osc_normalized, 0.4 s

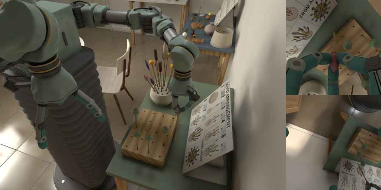R 432 -282 498, 0 0 -100, 0 100 0, 142, tips 0 -82 147, 71 41 147, -71 41 147. L 627 59 301, 5 -9 -100, -18 -98 8, 10, tips 0 14 145, 10 -6 145, -12 -7 145. Base. Camera 761 -485 862, -36 66 -66, 89 45 -4

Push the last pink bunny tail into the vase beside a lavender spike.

[0.000, 0.000, 0.000, 0.000, 0.000, 0.000, -1.00, 0.000, 0.000, 0.000, 0.000, 0.000, 0.000, 0.000, 0.000, 0.000, 0.049, 0.600, 0.044, -0.070, 0.058, 0.267, 1.00, 0.000, 0.000, 0.000, 0.000, 0.000, 0.000, 0.000, 0.000, 0.000, 0.000, 0.000, 0.000]
